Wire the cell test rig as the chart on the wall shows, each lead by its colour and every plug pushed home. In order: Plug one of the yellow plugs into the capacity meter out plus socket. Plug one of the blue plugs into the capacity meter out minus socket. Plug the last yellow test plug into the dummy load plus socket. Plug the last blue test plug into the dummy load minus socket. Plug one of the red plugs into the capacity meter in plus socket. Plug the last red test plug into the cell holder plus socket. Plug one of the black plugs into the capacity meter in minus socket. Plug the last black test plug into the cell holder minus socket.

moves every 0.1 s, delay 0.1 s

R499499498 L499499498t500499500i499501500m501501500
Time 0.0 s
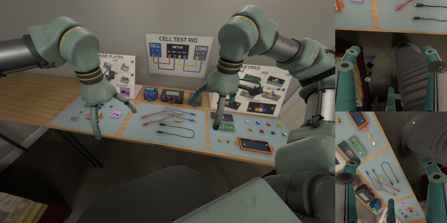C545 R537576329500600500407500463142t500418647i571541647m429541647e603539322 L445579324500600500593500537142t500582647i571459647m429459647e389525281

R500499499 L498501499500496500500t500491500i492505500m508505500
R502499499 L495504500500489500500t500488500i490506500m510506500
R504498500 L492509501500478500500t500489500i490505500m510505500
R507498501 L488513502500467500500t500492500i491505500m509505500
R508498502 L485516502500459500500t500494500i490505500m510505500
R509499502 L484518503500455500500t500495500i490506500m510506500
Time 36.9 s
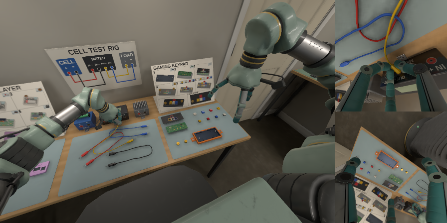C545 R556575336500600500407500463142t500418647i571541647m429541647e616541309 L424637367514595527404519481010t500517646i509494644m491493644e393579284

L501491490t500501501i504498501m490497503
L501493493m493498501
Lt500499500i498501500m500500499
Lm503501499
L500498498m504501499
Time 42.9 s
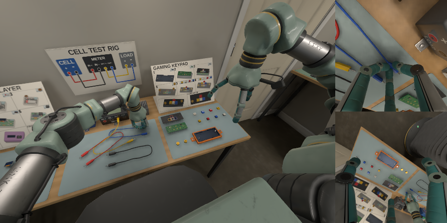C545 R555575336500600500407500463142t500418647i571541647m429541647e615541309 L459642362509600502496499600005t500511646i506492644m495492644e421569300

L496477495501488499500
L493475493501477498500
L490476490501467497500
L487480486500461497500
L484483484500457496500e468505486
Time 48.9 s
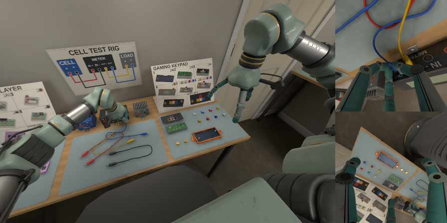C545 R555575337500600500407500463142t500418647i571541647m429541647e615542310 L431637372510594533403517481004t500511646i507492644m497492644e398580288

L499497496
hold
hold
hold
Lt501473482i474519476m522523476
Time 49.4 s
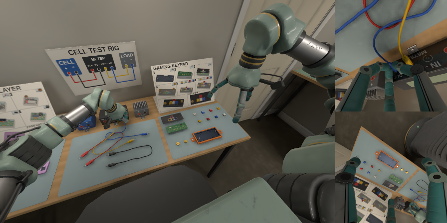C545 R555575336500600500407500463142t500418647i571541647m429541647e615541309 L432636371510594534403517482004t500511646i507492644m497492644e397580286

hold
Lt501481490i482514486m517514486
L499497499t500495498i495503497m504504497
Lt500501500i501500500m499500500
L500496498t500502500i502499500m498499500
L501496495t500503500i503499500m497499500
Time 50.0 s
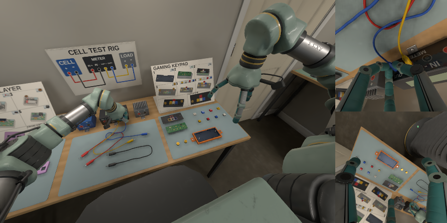C545 R555575336500600500407500463142t500418647i571541647m429541647e615542309 L432636371510594534403517482007t500512647i508491645m495491645e397580286

L502493492t500506500i505498500m494497500
L502491490t500506500i505499501m492498501
L502492491i505500502m492500502
Li504501501m494501501
Lm496501501
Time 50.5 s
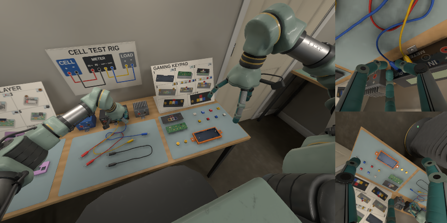C545 R556575336500600500407500463142t500418647i571541647m429541647e615542309 L432634369510593534403517482019t500519647i514490646m487489646e395579285

Li502500500
hold
L500498499t500502500i502499501m498499500
L502493495500502501500
L504486489500506502500t500501500
L509481480498517506500i501500500m499500500
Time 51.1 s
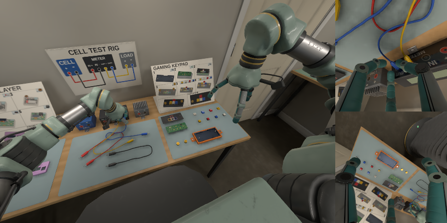C545 R556575336500600500407500463142t500418647i571541647m429541647e615542309 L433634368510594534403517482025t500521647i517490647m483489646e394579285

L513479471496529510500
L519481463495541513500
L523485457494547514500
L525491455493550513500
L525497454493550512500
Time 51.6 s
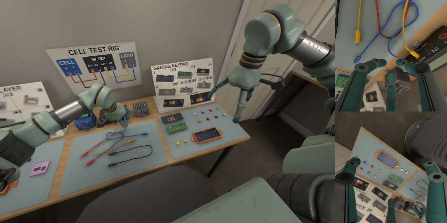C545 R556575336500600500407500463142t500418647i571541647m429541647e615542309 L438627358509596527402504519026t500521647i518490647m482489646e391571285

L524503457493551510500
L522508462493551508500
L517511470493547506500
L512512479494541505500
L507511487495531503500
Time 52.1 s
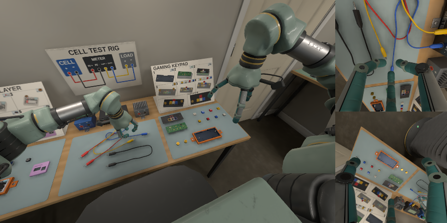C545 R556575336500600500407500463142t500418647i571541647m429541647e615542309 L447628342508599512436496577026t500521647i518489647m482489646e391564287

L503509493497523502500
L501506496498514501500
hold
hold
hold
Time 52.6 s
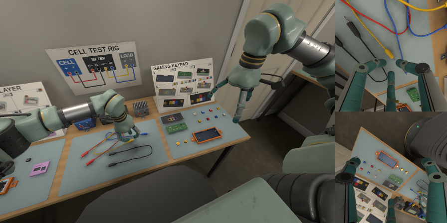C545 R555575336500600500407500463142t500418647i571541647m429541647e615542309 L449632338508600504463499593026t500521647i518489647m482489646e393564288

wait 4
L496503498
L492508496
L489514494
L488518494500499500500
L491520495
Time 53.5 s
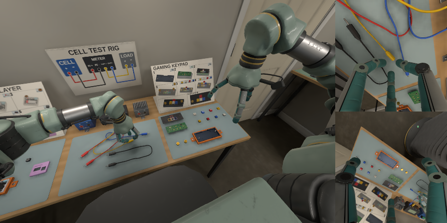C545 R555575336500600500407500463142t500418647i571541647m429541647e615542309 L447634338508600504464499593026t500521647i518489647m482489646e392565287

L494520496
L497516497
L498512499
L499507499
hold
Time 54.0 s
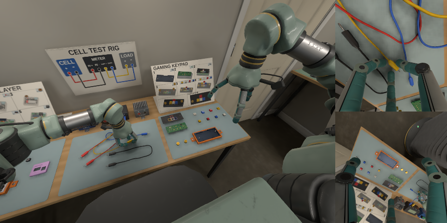C545 R556575336500600500407500463142t500418647i571541647m429541647e615542309 L445642336507600504463499593026t500521647i518489647m482489646e391569286

hold
hold
hold
Lt500495500i497502501m504502500
hold
Lt500495500m504502500
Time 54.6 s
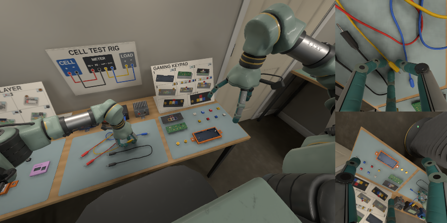C545 R555575336500600500407500463142t500418647i571541647m429541647e615542309 L445642337507600504463499593022t500519647i517490646m483490647e391570286

Lt500495500i496502500m504503500
Lt500495500i496502500m504503500
Lt500501500i501500500m504503500
Lt500491496i490506496m510506495
Lt500483491i481512488m520512487
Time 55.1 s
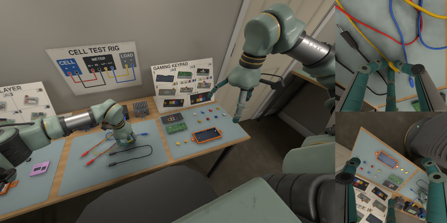C545 R555575336500600500407500463142t500418647i571541647m429541647e615542309 L445642337507600504463499593015t500516647i514492646m488493647e391570286

Lt500476487i474515482m526515480
Li478515484m520514484
Lt500480489i483513487m516514487
Li482514486m516515486
Lt500480488i481515485m517515485
hold
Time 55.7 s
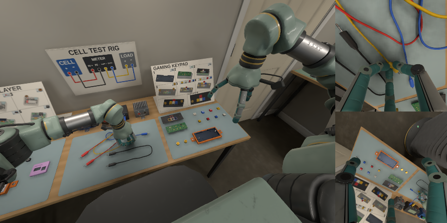C545 R555575336500600500407500463142t500418647i571541647m429541647e615542309 L445643337507600504463499593005t500512646i507492644m495492644e391570286

hold
L500494499
L501488499500499500500
L502480500501493499500
L504475502501486498500m518516484
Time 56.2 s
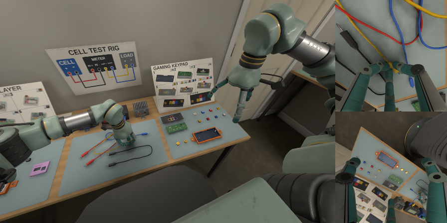C545 R555575336500600500407500463142t500418647i571541647m429541647e615542309 L445642337507600504463499593005t500512646i507492644m496492644e391569286

L507473506501474496500
L512474509501464495500
L517478514501456494500
L521484517501453493500
L524490520501453492500
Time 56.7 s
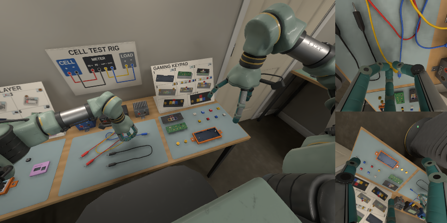C545 R556575336500600500407500463142t500418647i571541647m429541647e615542309 L449633340510599508434500575005t500512646i507492644m496492644e391567287

L525494521501453492500
L525498521500453491500
L522500521500453490500
L517503517500458490500
L511503513500465491500
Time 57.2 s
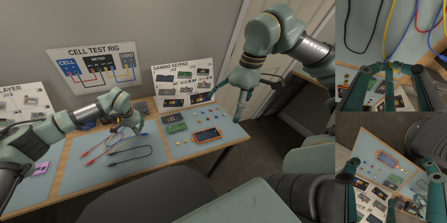C545 R555575336500600500407500463142t500418647i571541647m429541647e615542309 L458630348513598516403509521005t500512646i507492644m496492644e399573290

L506503508500474494500
L503502504500482495500
L501501502500489497500
hold
L499499499
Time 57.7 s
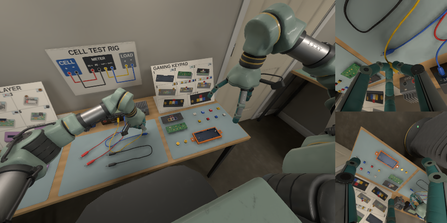C545 R555575336500600500407500463142t500418647i571541647m429541647e615541309 L461632352515597521403518485005t500512646i507492644m496492644e403579290

hold
hold
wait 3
L497500508
L493502518
L489504531i480516484
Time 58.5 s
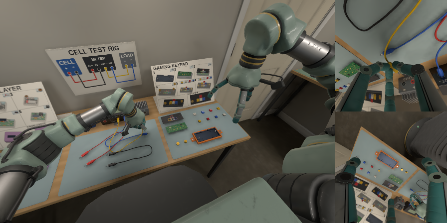C545 R555575336500600500407500463142t500418647i571541647m429541647e615542309 L461632354515597521403519483005t500512646i507492644m496492644e403579290

L486505538
L486508540
L487510537
L489510530
L491507523
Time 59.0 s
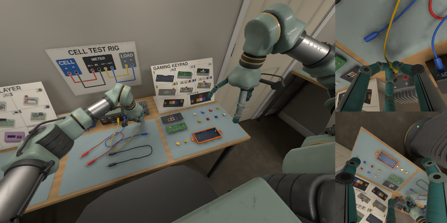C545 R555575336500600500407500463142t500418647i571541647m429541647e615542309 L456636368515597521403519483005t500512646i507492644m496492644e410578294

L493503516
L495500511
L497499508
L497498506501500501500
hold
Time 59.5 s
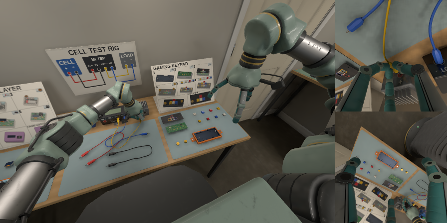C545 R555575336500600500407500463142t500418647i571541647m429541647e615541309 L454637375515597521403519483005t500512646i507492644m496492644e417577297

hold
hold
hold
L499498500501499500500t500476485i475519477m523519478
L499496501503499500500t500475484i474519475m524520476
L498495503504498501500i473519475
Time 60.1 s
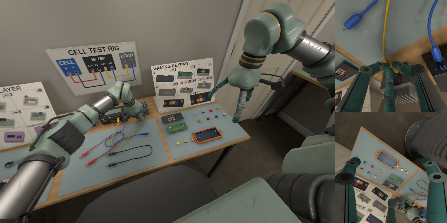C545 R555575336500600500407500463142t500418647i571541647m429541647e615541309 L454637376514597522403518483004t500512646i507492644m496492644e418576297

L498495503506498501500
L498495504506498502500t500475484i474519476m524520476
L497496504506498502500
L497496505506498502500
L496497505506498502500
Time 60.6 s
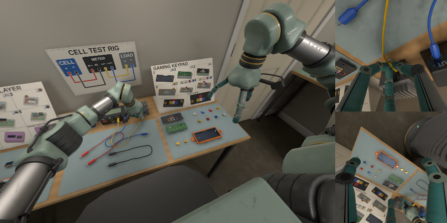C545 R555575336500600500407500463142t500418647i571541647m429541647e615542309 L453636377512595528403518482004t500512646i507492644m497492644e416577297

L496497506507498502500
L496498507507499502500
hold
hold
L497497505503500501500
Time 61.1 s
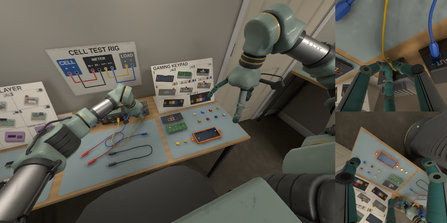C545 R555575336500600500407500463142t500418647i571541647m429541647e615542310 L453636379510593534403517481004t500512646i508492644m498492643e415579296

hold
L497497505
Lt500474483
L497497504
L498497500
L500497496
L500497496
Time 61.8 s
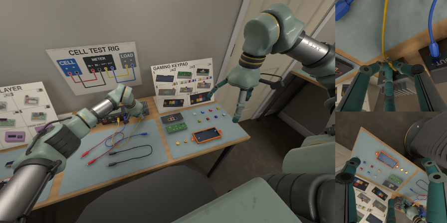C545 R555575337500600500407500463142t500418647i571541647m429541647e615542310 L453636379510593535403517481004t500512646i508492644m498492643e414579296

hold
hold
L500497497
hold
hold
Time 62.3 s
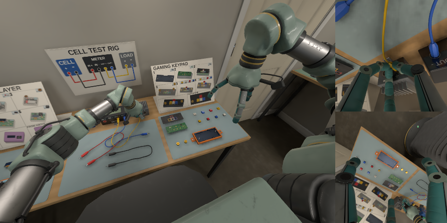C545 R555575336500600500407500463142t500418647i571541647m429541647e615541309 L453636378509593536403517481004t500511646i507492644m497492644e413579294

L500497498t500486493i485511490m513511490
Lt500499500i499500500m501500500
L500496497t500502500i501499500m499499500
L500496495t500502500i502499500m498498500
L501493492t500503499i503498499m498498499
L502491490t500505500i504499500m493497500
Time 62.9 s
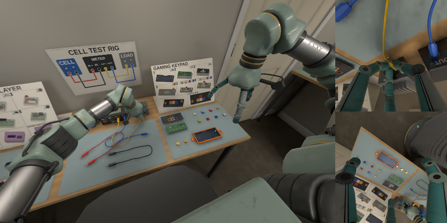C545 R555575336500600500407500463142t500418647i571541647m429541647e615542309 L453636378509593536403517481008t500514646i509491645m495491645e413579295

L502491492i505499501m491499501
L501494494t500503501i505500502m491500502
Li504500502
Lt500501500i503500501m496500501
Lt500501500
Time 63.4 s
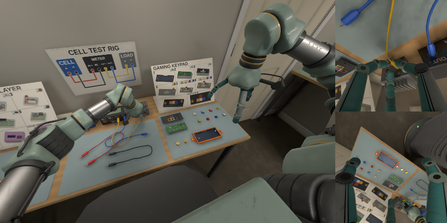C545 R555575336500600500407500463142t500418647i571541647m429541647e615542309 L454633375509593536403517481020t500519647i515490646m485490646e410578294

hold
L500495496500502501500t500502500i502499500m498500500
L502489491499505502500
L505483484498514505500
L509480478497527510500
L512481473496540513500e497479505
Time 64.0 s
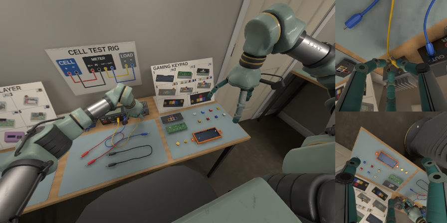C545 R555575336500600500407500463142t500418647i571541647m429541647e615542309 L454631373509593535402515486025t500521646i518489647m482490646e409577294

L514485469495548515500
L515489467494551514500
L515493466494552513500
L515497466494552512500
L515501467494553510500
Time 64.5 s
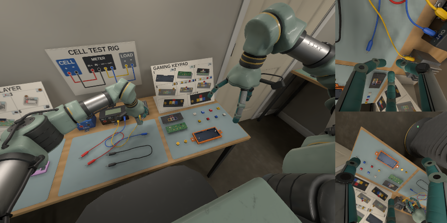C545 R555575336500600500407500463142t500418647i571541647m429541647e615541309 L460626362509597524410498544026t500521646i518489647m482490646e407568295

L514505470494553509500
L513509473493553507500
L510511479494550506500
L507512485495544504500
L504510491496535502500
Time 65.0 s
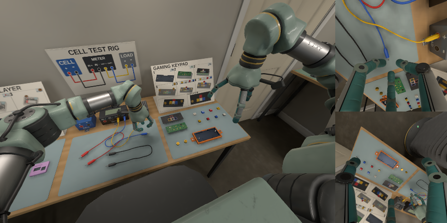C545 R555575336500600500407500463142t500418647i571541647m429541647e615541309 L465629351508599509461495592026t500521646i518489647m482490646e409562297

L501508495497526501500
L500505497498517500500
hold
hold
hold
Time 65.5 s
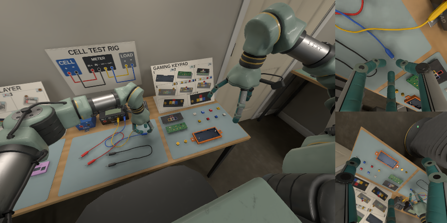C545 R555575336500600500407500463142t500418647i571541647m429541647e615541309 L466632348508600502496499600026t500521646i518489647m482490646e412562298

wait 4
L495503499
L491508499
L488514499500501500500
L487518498
L490519498
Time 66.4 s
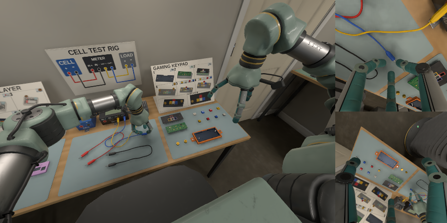C545 R555575336500600500407500463142t500418647i571541647m429541647e615541309 L464634348509600501497499600026t500521646i518489647m482490646e411563298

L493519498
L496516499
L498512499
L499507499
hold
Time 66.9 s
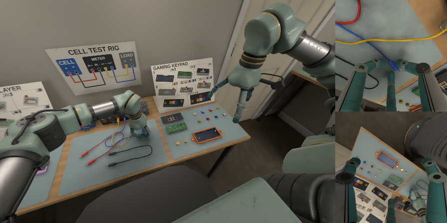C545 R555575336500600500407500463142t500418647i571541647m429541647e615541309 L462642348509600501498499600026t500521646i518489647m482490646e410568296

hold
hold
Lt500496501i498502501m503501501
Lt500495501i497502501m503502501
Lt500495500m504502500
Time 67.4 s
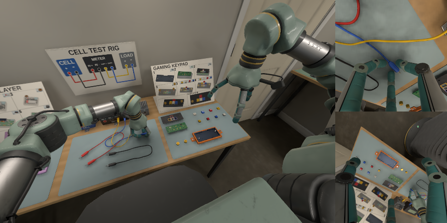C545 R555575336500600500407500463142t500418647i571541647m429541647e615541309 L462642349508600501498499600023t500519647i517490646m483490647e410568297

Lt500494499i497503500m505503499
Lt500494499i497503500m505503499
Lt500499500i497502501
Lt500495498i495504498m506504497
Lt500486493i484510491m516510490
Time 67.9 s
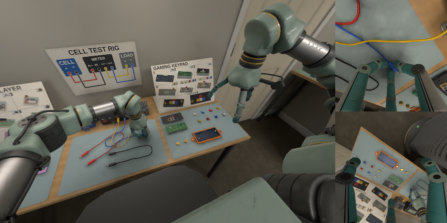C545 R555575336500600500407500463142t500418647i571541647m429541647e615541309 L462642349508600501498499600014t500515647i514492647m487492647e410568297

Lt500478488i476514483m524514483
Lt500478487i476515482m522514483
Li481514485
Lm518515485
L500500498
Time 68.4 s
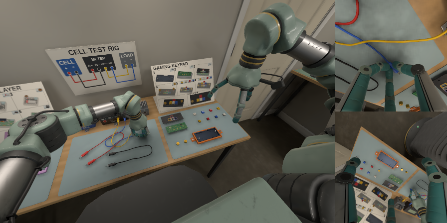C545 R555575336500600500407500463142t500418647i571541647m429541647e615541309 L462643349508600501498499600005t500512646i507492644m495492644e410568297

hold
hold
L500495498
L500489498500499500500
L501483499501494500500
L501478500501487499500
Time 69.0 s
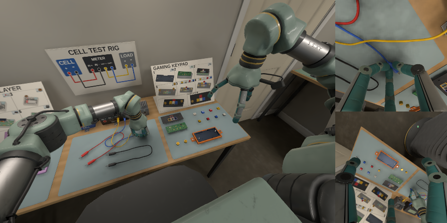C545 R555575336500600500407500463142t500418647i571541647m429541647e615541309 L462642348508600501498499600005t500512646i507492644m495492644e410568296

L503478500501476498500
L504478501501467497500
L505481502500460497500
L506484504500458496500
L507488504500457495500
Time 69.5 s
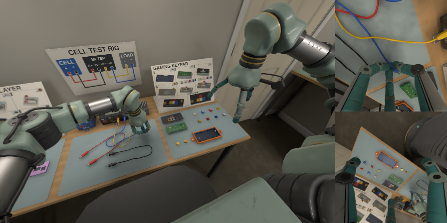C545 R555575336500600500407500463142t500418647i571541647m429541647e615541309 L463634349510599505467498594005t500512646i507492644m495492644e408565296

L509491504500456495500e504514499
L509494505500456494500e505516499
L510496505500456494500
L509497506500457493500
L509498505500457492500
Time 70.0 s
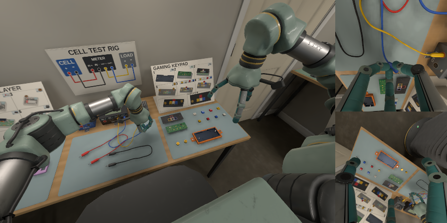C545 R555575336500600500407500463142t500418647i571541647m429541647e615541309 L466631352512599511420503560005t500512646i507492644m495492644e409569296

L508499505500457492500
L507501505499458491500
L505501505499462492500
L503501503499468492500
L501501502500476494500
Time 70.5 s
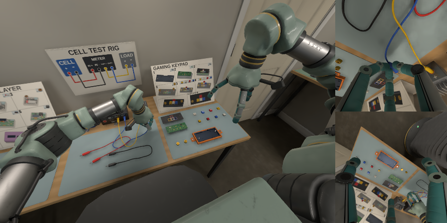C545 R555575336500600500407500463142t500418647i571541647m429541647e615542309 L470631354514597518401513507005t500512646i507492644m495492644e410575295

L500501500500483496500
L499500500500490498500
hold
hold
hold
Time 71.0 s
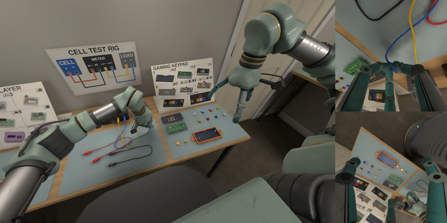C545 R555575336500600500407500463142t500418647i571541647m429541647e615541309 L470632355515597521403518484005t500512646i507492644m495492644e411579294

hold
hold
hold
L497500507
L494501517500499500500
L489503530
